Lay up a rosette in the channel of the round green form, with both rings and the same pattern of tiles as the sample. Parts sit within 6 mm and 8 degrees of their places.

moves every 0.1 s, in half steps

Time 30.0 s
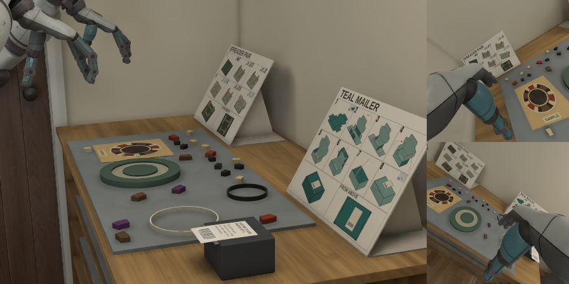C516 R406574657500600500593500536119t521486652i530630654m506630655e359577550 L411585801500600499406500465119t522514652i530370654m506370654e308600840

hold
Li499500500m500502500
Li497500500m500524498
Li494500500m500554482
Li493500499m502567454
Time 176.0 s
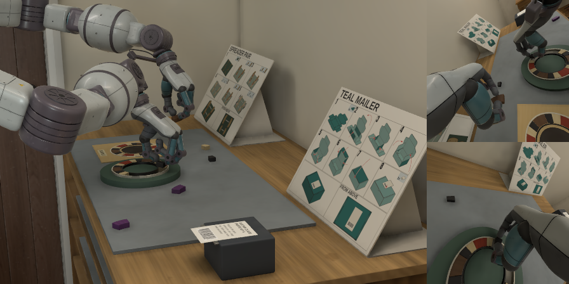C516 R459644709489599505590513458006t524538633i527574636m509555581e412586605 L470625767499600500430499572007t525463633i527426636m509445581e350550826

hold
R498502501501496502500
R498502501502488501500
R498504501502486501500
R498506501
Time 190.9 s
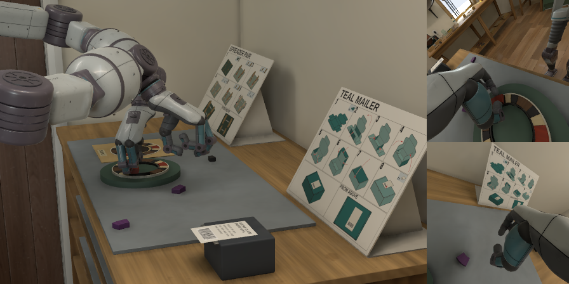C516 R478626663500600500595500469013t524534633i526582636m509554593e406570565 L441644699503599512522488597007t524463634i527426636m509445582e380559801

L500502500500496500500
L502502499502490499500
L502506499502490499500t502496498m500499499
L502508499502494499500
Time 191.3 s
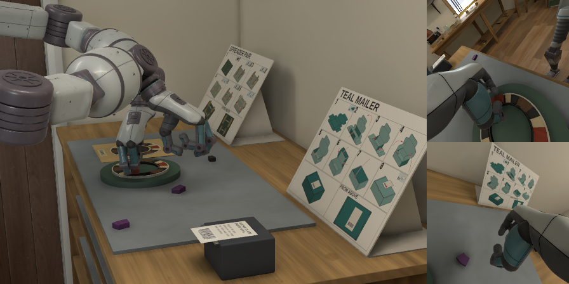C516 R478626663500600500595500469013t524534633i526582636m509554593e406570565 L441644699503599513517487598007t525463634i527426636m509445581e380559801

L499510498
L499508496
L497506497498502501500
L496506501490504503500
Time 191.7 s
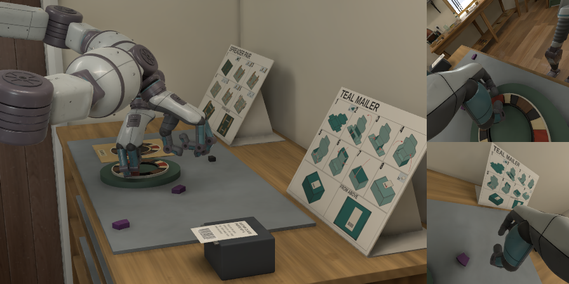C516 R478626663500600500595500469013t524534633i526582636m509554593e406570565 L441646698502599512517488598007t525463633i527426636m509444581e380560800

L497506503485506504500
L497508505483506505500
L499504504487504504500
hold
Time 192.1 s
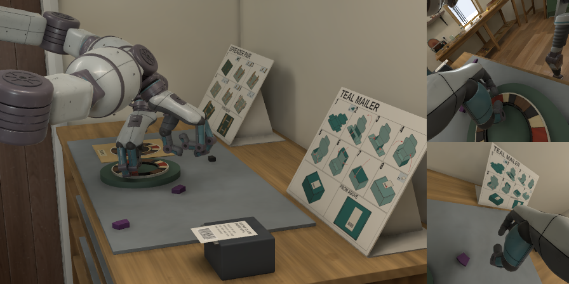C516 R478626663500600500595500469013t524534633i526582636m509554593e406570565 L440647699499600502521498598007t526463633i527426636m509444581e377564802

hold
hold
L500502500t499498499i500502499
Lt500499500i500501500
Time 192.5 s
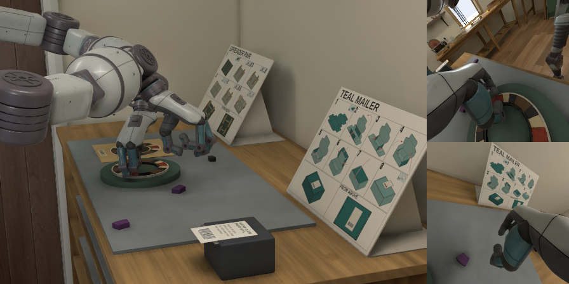C516 R478626663500600500595500469013t524534633i526582636m509554593e406570565 L441647699499600502521498598007t525463633i527426636m509444581e377565802

L500502500t500501500i500499500
L500500500
L500488500t500502500i500498500e501488504
L503474503t500502500e500482506
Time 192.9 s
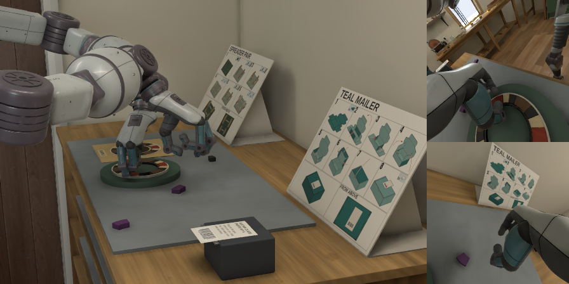C516 R478626663500600500595500469013t524534633i526582636m509554593e406571565 L440646699499600502521498598009t525464633i527425636m509444581e377564802

L516460512499496498500t500505500i499493500m500501504e498476509
L533458528498492501500t499503500i499493500m500501507e495478512
L563472555498484501500t499501500m500501509e494486510
L592490578500476500500t499499500m500500507e497496505
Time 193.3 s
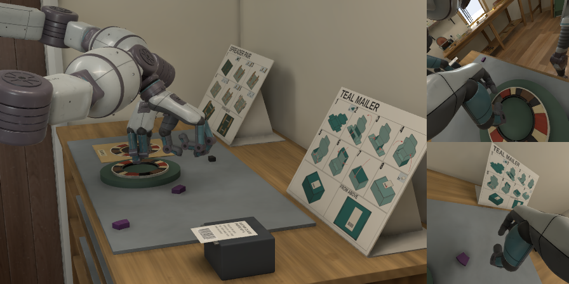C516 R478626663500600500595500469013t524534633i526582636m509554593e406571565 L449639706500600501513499599015t525467633i526418636m509446588e376560804

L608498593500472500500m500500505
L611500594500470500500e507500494
L610500592499470498500t500499500m500500502e511500489
L610500592501472498500e517500481
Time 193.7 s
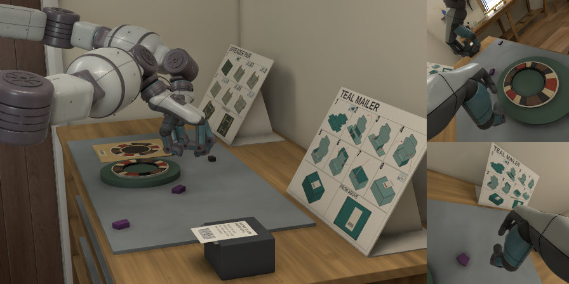C516 R479626663500600500595500469013t524534633i526582636m509554593e407571565 L472639725499600500493500600014t524466633i526418636m509446592e378560803

L608506593501472498500e524504473
L606514591501472498500e530508465
L594520578499474498500e529512461
L577524562501480498500
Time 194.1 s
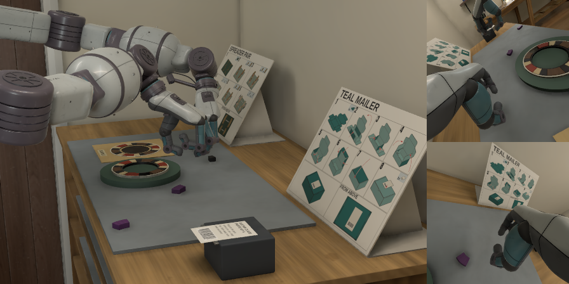C516 R479626663500600500595500469013t524534633i526582636m509554593e406571565 L491642741499600499475501597014t524466633i526418636m509445593e383562796

L551524542501486498500
L530518525503492497500
L513508511
L505502503501498498500
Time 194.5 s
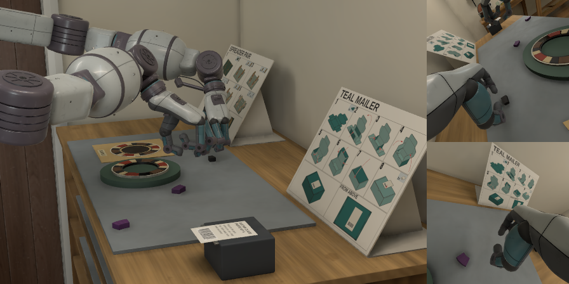C516 R478626663500600500595500469013t524534633i526582636m509554593e406570565 L497645746500600500470500595014t524466633i526418636m509445593e386565791

hold
hold
hold
L493512496
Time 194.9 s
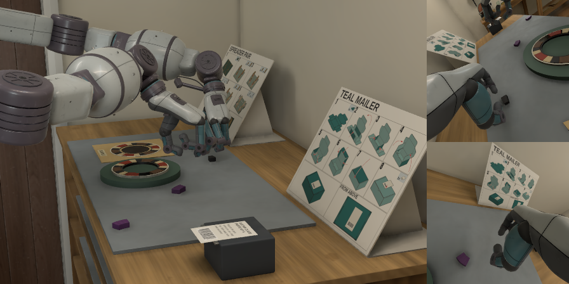C516 R478626663500600500595500469013t524534633i526582636m509554593e406570565 L497645746500600500470500595014t524466633i526418636m509445593e386565791

L485522492
L483528490502498499500
L490522492
L495516495
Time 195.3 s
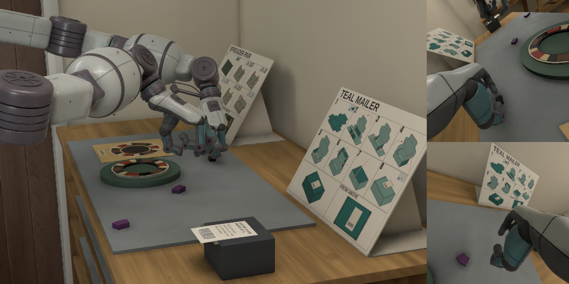C516 R478626663500600500595500469013t524534633i526582636m509554593e406570565 L494649745501600501469500595014t524466633i526418636m509445593e384567793

L498512499
L500506500
hold
hold
hold
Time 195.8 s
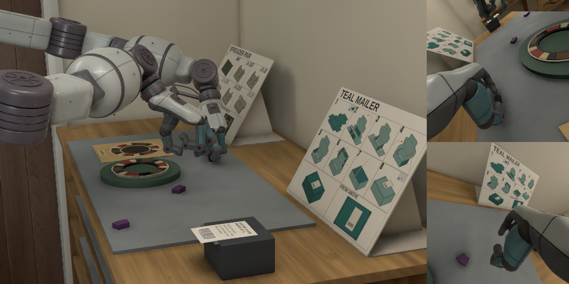C516 R478626663500600500595500469013t524534633i526582636m509554593e406570565 L494651745501600501469500595014t524466633i526418636m509445593e384568793

L499500498499500502500t500497500i501504500
L498502499t500496500i501506500
hold
Lt500497500i501506500
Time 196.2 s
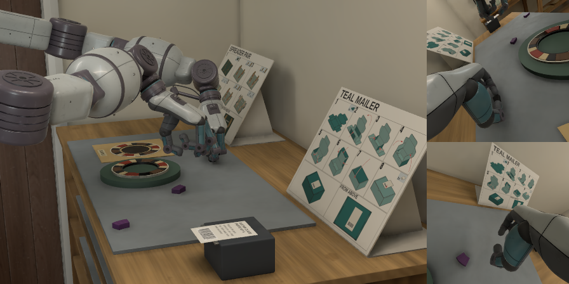C516 R478626663500600500595500469013t524534633i526582636m509554593e406570565 L494651744499600500469500595007t524462633i527423636m509445593e384568792

Li501506500
Lt500501500i500503500
Lt500501498i500502498m500500499
Lt500498498i500502498m500501496
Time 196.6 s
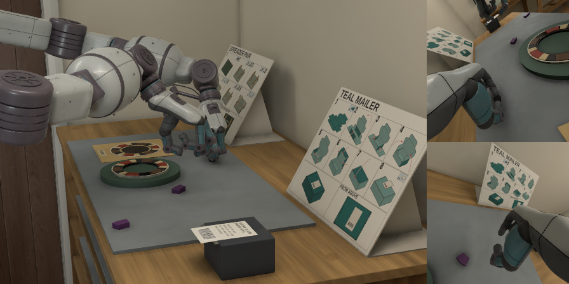C516 R478626663500600500595500469013t524534633i526582636m509554593e406570565 L494651744499600500469500595007t524464633i527426635m509445592e384568792

hold
L502496499t500495499i500503499m500500496
L500482500m500500496e500484506
L499464498i501504499m500500496
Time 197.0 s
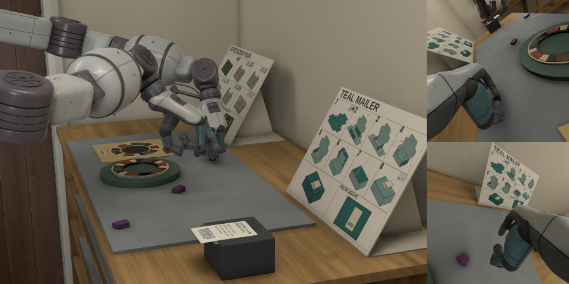C516 R479626663500600500595500469013t524534633i526582636m509554593e406571565 L494649744499600500469500595006t524463633i527426636m509446587e384567793

L489450489m500500496
L474450474502498501500m500500496
L451456449
L432464425505496503500m500499497e473462545
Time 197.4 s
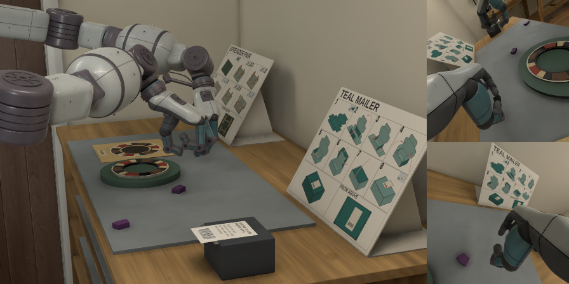C516 R479626663500600500595500469013t524534633i526582636m509554593e406570565 L487639737499600502468498595006t524463633i527426636m509446582e381561799

L418480413505496503500e475464538
L415490409505496503500e481468528
L415498409505496503500e486474518
L415502409505496503500e494478510
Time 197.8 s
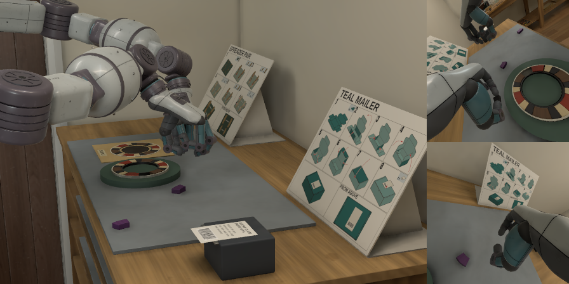C516 R478626663500600500595500469013t524534633i526582636m509554593e406570565 L470638720498600507465493593007t524463633i527426636m509445581e377554805

L417506411505496503500e503482503
L420510414505496503500e507484496
L430520426503498503500e512492490
L444522439503498503500e511498489
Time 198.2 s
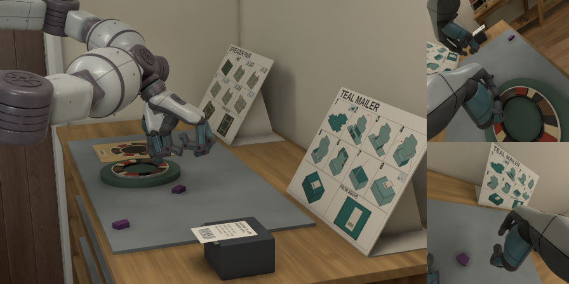C516 R478626663500600500595500469013t524534633i526582636m509554593e406571565 L455640704496599510463489592007t524463633i527426636m509445581e378551805

L464520458
L476516473
hold
hold
